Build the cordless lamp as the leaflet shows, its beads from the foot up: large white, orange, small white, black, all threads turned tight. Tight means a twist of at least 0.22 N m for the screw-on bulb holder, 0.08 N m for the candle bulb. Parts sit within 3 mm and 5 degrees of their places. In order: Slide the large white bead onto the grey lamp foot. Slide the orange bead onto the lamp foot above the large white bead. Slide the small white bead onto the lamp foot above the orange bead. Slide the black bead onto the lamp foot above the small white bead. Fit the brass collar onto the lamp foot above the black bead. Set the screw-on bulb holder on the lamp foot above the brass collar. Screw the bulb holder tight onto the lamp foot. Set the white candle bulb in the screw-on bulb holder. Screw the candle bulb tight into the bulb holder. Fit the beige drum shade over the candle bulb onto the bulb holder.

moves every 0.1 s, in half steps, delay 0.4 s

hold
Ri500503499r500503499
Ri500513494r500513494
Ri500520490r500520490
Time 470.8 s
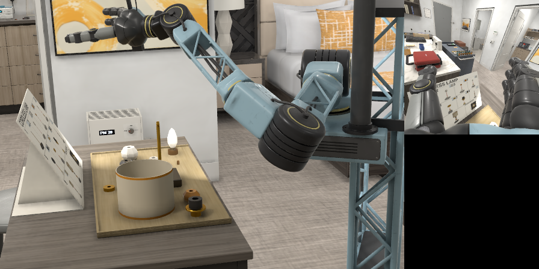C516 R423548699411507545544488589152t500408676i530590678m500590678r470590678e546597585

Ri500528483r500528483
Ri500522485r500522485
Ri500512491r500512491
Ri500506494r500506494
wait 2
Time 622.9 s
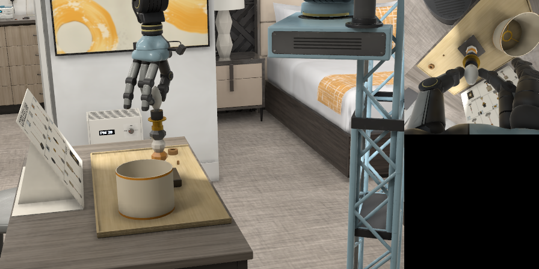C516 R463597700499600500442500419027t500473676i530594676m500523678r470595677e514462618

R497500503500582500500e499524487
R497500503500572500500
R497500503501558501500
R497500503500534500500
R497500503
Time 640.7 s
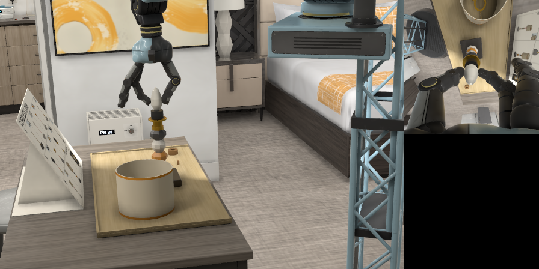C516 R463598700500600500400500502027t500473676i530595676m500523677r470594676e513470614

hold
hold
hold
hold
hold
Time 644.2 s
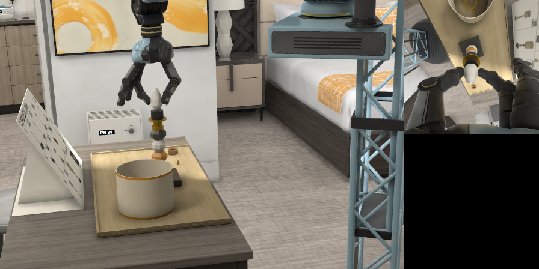C516 R463598701500600501402500520027t500472676i530595676m500523677r470594676e513471613

hold
Rt500516494m500480493r500501500
R499502501500502500500t500517494m500479493
R499502501500506500500m500479492
R499502501500512500500
R499502501500512500500
R497502500500512500500
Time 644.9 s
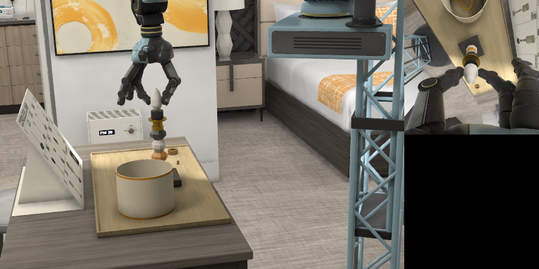C516 R463598701500600500404500529027t500472676i530595676m500522677r470594676e513471613

R497502500500508500500
R497502500500506500500
hold
hold
hold
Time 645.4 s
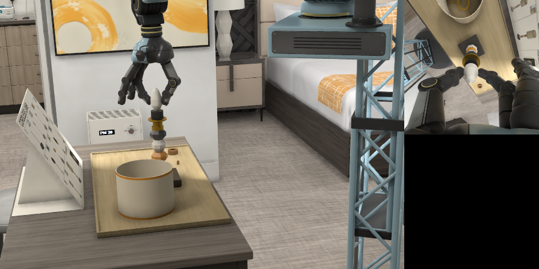C516 R463598701500600500407500537026t500473675i530595676m500522677r470595676e513472613

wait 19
Rt500516494m500480493
R497500497t500508497m500490497
Rt500499500m500499500
R497498500m500501500
R499498499500498500500
R499500499500488500500t500500499m500501500e503504497
R500500500500476500500t500499500m500502500
R500500500500470500500t500496500i500504498m500506500r500504498
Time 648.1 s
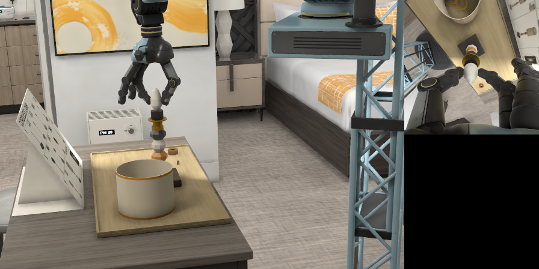C516 R463598701500600500408500540028t500471676i530595676m500523678r470595676e513472613

R500500500500472500500t500494500i500515492m500507500r500515492
R501500501500482500500i500520489m500506500r500520489
Rt500498500i500519488r500519488
Ri500515489r500515489
Rt500501500i500510492r500510492
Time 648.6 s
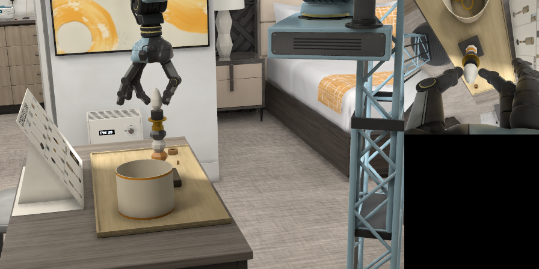C516 R462598701500600501403500524035t500468676i530597675m500527678r470597675e513471613

Ri500508494m500499500r500507494
R500500497t500505500m500496500
R501502496
Rm500496500r500501499
Rt500504500m500496500
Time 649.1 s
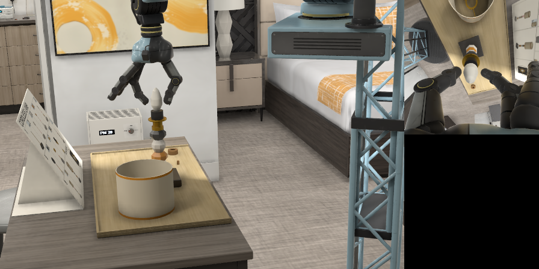C516 R463598701500600501402500519043t500465676i530622659m500531678r470622659e513471614

Rt500504500m500496500
Rt500504500m500496500
Rt500499500m500496500
Rt500503499i500501499m500495499r500499501
Rt500511496i500498501m500483494r500495504
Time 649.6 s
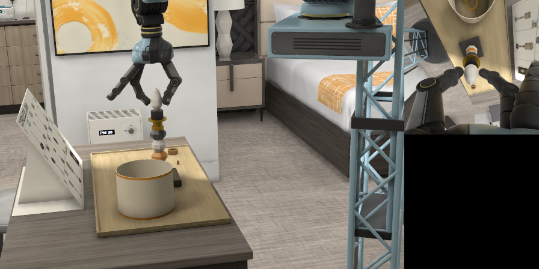C516 R463598700500600501402500519034t500470676i530623658m500527678r470624657e514471613

Rt500520493i500494505m500473488r500493506
Rt500521493i500492506m500471487r500492506
Rt500521493i500493505m500470487r500492506
R500498500500506500500i500495503r500492506
R500498500500510500500i500499501r500492505
R500498500500514500500r500492505
R500500500500516500500i500503498r500492505
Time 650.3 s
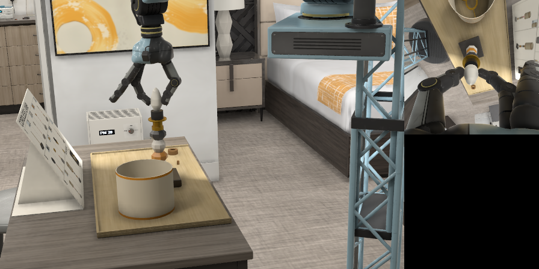C516 R463598700500600501402500519026t500473675i530615666m500523677r470618662e514471613

R500500500500516500500i500501499r500492505
R500500500500514500500r500492504
R501500501500512500500r500491504
hold
R501500501500506500500
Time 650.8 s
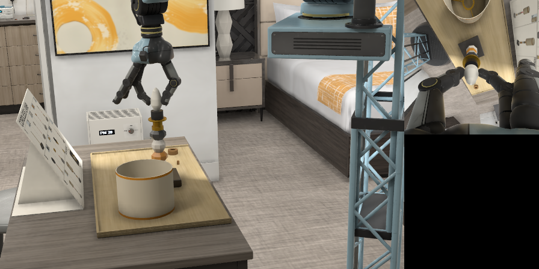C516 R463598700500600501404500528026t500474675i530608671m500523677r470607670e514471613

hold
hold
hold
hold
Rt500514496i500506496m500482494
